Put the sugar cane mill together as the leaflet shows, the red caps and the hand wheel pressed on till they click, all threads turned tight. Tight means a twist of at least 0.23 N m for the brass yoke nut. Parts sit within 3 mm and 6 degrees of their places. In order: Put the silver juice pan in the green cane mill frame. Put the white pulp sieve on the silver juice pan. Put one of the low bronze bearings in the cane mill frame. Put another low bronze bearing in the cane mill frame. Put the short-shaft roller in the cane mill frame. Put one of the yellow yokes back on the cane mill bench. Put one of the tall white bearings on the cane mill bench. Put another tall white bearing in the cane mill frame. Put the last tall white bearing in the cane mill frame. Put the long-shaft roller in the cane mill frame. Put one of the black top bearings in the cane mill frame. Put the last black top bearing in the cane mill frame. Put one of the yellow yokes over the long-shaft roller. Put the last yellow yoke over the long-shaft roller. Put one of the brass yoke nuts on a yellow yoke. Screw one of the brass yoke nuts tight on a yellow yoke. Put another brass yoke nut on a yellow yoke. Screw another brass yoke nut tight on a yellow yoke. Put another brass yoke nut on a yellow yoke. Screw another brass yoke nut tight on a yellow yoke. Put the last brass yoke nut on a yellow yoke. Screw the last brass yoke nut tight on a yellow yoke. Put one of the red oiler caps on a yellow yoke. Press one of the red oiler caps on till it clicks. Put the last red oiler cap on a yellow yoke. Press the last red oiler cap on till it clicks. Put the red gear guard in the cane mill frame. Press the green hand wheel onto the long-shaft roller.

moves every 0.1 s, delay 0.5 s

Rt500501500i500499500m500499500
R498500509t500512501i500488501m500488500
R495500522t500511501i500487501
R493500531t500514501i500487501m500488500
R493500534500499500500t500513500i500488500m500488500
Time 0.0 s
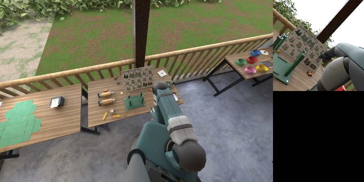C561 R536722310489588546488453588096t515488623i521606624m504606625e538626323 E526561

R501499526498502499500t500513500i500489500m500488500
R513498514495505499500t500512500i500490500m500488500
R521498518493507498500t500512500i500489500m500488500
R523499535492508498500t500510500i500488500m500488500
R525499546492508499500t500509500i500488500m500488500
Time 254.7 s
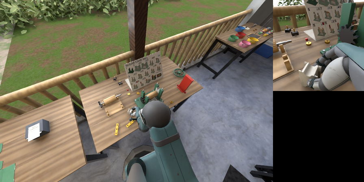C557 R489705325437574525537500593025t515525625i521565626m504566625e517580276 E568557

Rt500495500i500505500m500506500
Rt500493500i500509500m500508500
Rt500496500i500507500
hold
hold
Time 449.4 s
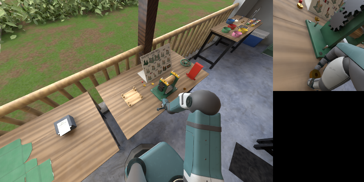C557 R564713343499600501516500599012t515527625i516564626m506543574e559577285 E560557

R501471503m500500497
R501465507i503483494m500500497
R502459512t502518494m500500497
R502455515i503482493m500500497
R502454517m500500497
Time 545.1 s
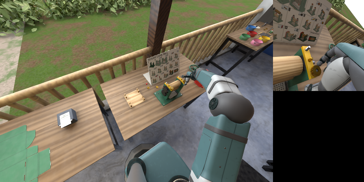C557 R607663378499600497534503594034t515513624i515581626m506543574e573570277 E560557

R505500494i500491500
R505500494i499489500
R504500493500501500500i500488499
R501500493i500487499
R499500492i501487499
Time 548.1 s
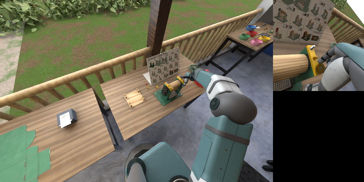C557 R604663375498600495534505594039t515513624i514591625m506543574e572567276 E560557

R504500494500501500500i501489500
R503500493500501500500i501488500
R501500493i501487500
R499499492i502487500
R497499493i502487499
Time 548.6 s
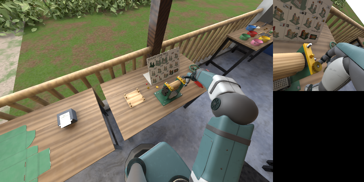C557 R607663375498600495535505593037t515513624i514587625m506543574e573568276 E560557

R494500495i503489499
R492500497
R492499498500499500500i502497500
R491500499i501501501
R492500501i501504501
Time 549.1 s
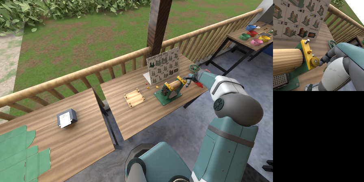C557 R609663372498600495537505593035t515513624i514582625m506543574e574566274 E560557

R492500503500498500500i501507501
R492500503i501509501
R492501504i500511501
R494501505500499500500i500512501
R496502506i499513500
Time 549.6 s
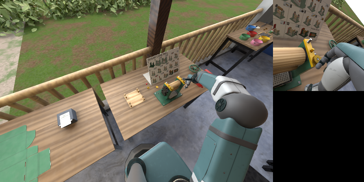C557 R606663370498600495536505593029t515513624i516571624m506543574e573564273 E560557

R497502507500499500500i499515500
R497501508i498517500
R500501508500499500500i498518500
R503501507i498517500
R506501505i498511499
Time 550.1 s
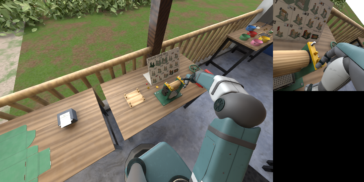C557 R604662371498600496535505594029t515513624i517572625m506543574e572564274 E560557

R507500504500501500500i498505499
R505500502i498499500
R505500501i499495500
R505500500500501500500i501491501
R506500500i501490501
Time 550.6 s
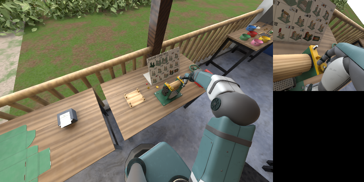C557 R602663374498600495533505594035t515513624i516584625m506543574e572566275 E560557

R506500499500501500500i501490500
R506500496500501500500i500490500
R505500494500501500500i500490500
R505500493500501500500i500489500
R504500493i500487500
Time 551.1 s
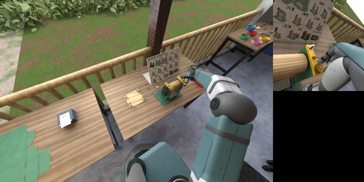C557 R605663375498600495534505594038t515513624i514589625m506543574e573568276 E560557

R502500493i500486500
R500500492i501486499
R498499492i502486499
R496499493500500500500
R494500495
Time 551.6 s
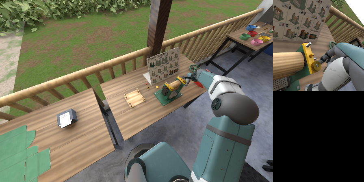C557 R608663374498600495536505593037t515513624i515587625m506543574e573567275 E560557

R493500498i502495500
R492500498i502499500
R492500499499499500500i502502501
R492500501i501505501
R492501503500498500500i500508501
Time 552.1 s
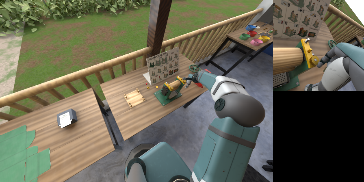C557 R608663371498600495537505593031t515513624i514576625m506543574e573565274 E560557

R493501503i500510501
R493501504i500512501
R494501505500499500500i500513501
R496502507i499514500
R497502507500499500500i499515500
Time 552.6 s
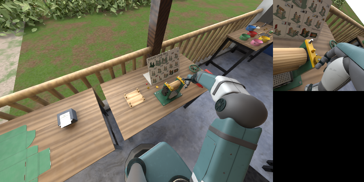C557 R606663370498600495536505593029t515513624i517570625m506543574e573564274 E560557

R498501508500499500500i498517500
R501501508i498518500
R504501506i497516499
R505500505i497510499
R506500504i497504499
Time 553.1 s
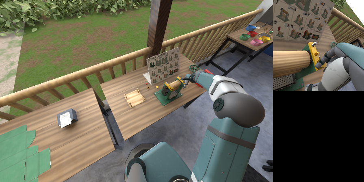C557 R603663372498600495534505594029t515513624i517572625m506543574e572564274 E560557

R506500502500501500500i499497500
R506500500i501491501
R506500500500501500500i501490501
R506500499i501489501
R506500498500501500500i501489500
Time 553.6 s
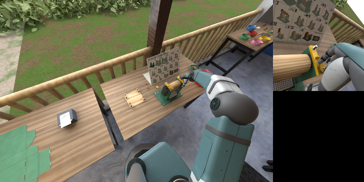C557 R603663375498600495533505594039t515513624i515591625m506543574e571566276 E560557

R506500496i501489500
R505500494500501500500i500488500
R505500493i500488500
R504500492500501500500i500486499
R502500492i500485499
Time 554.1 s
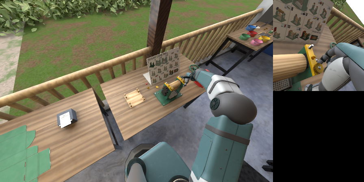C557 R606663375498600495535505594037t515513624i515587625m506543574e573568276 E560557

R499500492
R497500492i502487499
R495499494
R493500496
R493500498i502497500
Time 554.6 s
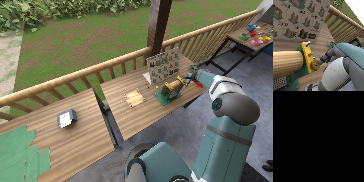C557 R608663374499600496536505593036t515513624i515585625m506543574e574567275 E560557

R492500498i501501501
R492500500499499500500i501504501
R492500502i501506501
R492500503500499500500i501508501
R492501504500498500500i500510501
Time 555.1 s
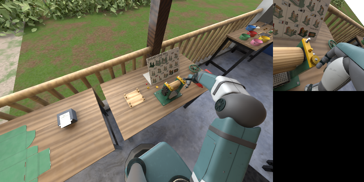C557 R608663371498600496537505593029t515513624i515572624m506543574e573565274 E560557

R493501504i500512501
R494501505i499513501
R496502507500499500500i499514501
R497502508i499516500
R498501508i499517500
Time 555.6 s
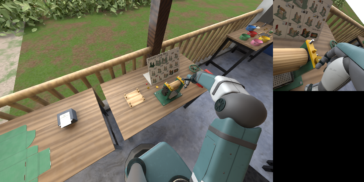C557 R605663370498600495536505593029t515513624i516571625m506543574e572564274 E560557

R502501507i498518500
R505500506i498514499
R506500505i497508499
R506500503i498502499
R505500502i499494500
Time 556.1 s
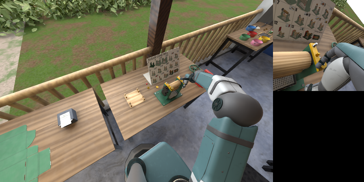C557 R602663372498600495534505594030t515513624i517574625m506543574e572565275 E560557

R505500500500501500500i501490500
R506500500i501489501
R507500499500501500500i500489500
R507500497i500489500
R505500495500501500500i500489500
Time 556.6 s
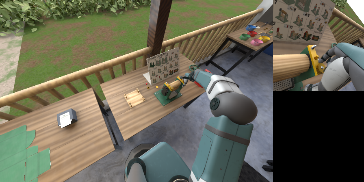C557 R603663375498600495534505594040t515513624i514592625m506543574e572567276 E560557

R505500494i499489500
R505500493500501500500i499487500
R504500492i500486500
R501500492500501500500i501486500
R498500492i502487499
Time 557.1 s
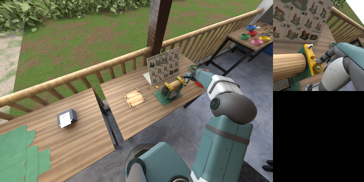C557 R606663375498600495535505594037t515513624i516586625m506543574e573568276 E560557

R497500493
R495500494i503490499
R493500496
R492500498i502497500
R492500499499499500500i501501500
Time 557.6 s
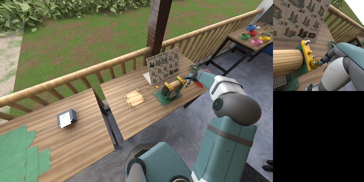C557 R608663373498600496537505593034t515513624i513582626m506543574e574567275 E560557

R492500500i501505501
R493500502500499500500i500508501
R493500503500499500500i500510501
R493501504500498500500i500511501
R493502505i500513501
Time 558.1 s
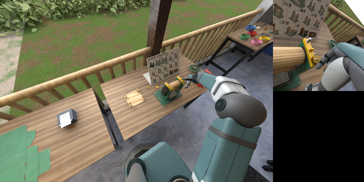C557 R607663370498600496537505593028t515513624i516570624m506543574e573564274 E560557

R495502505i500514501
R496501506500499500500i499516501
R497501508i499517500
R499501509i499518500
R502501508i498520500
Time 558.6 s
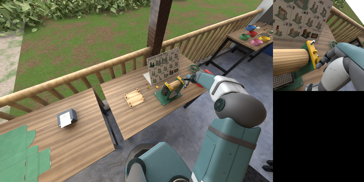C557 R604663371498600495535505594029t515513624i516572625m506543574e572564274 E560557

R505501507i497519499
R506501505
R506501503
R505499502500501500500i500492500
R506499500i501488501
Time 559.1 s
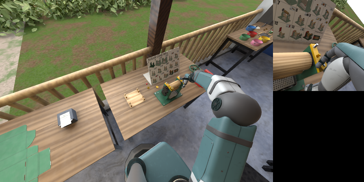C557 R602663373498600495534505594031t515513624i517575625m506543574e572565275 E560557

R506500500500501500500i501489501
R506501499i500491500
R506500496500501500500i500491500
R506500495i500490500
R506500494500501500500i499489500
